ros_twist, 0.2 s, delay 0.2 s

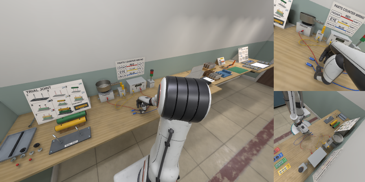R 526 -153 53, 13 27 -95, 99 -8 12, 9, tips 24 45 155, 25 88 157, 9 62 105, -14 57 94, -30 55 85. Base. Camera 19 117 707, 72 -35 -60, -44 -90 0

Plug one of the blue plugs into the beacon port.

twist: {linear: {x: 0.026, y: 0.083, z: -0.081}, angular: {x: 0.23, y: 0.00, z: 0.01}}
gripper: {position: 0.009}
thumb: {thumb_x: 0.000, thumb_y: 0.000, thumb_z: 0.000}
index: {index_x: 0.000, index_y: 0.000, index_z: 0.000}
middle: {middle_x: 0.000, middle_y: 0.000, middle_z: 0.000}
ring: {ring_x: 0.000, ring_y: 0.000, ring_z: 0.000}
little: {little_x: 0.000, little_y: 0.000, little_z: 0.000}
cmd_vel: {linear: {x: 0.000, y: 0.000}, angular: {z: 0.00}}
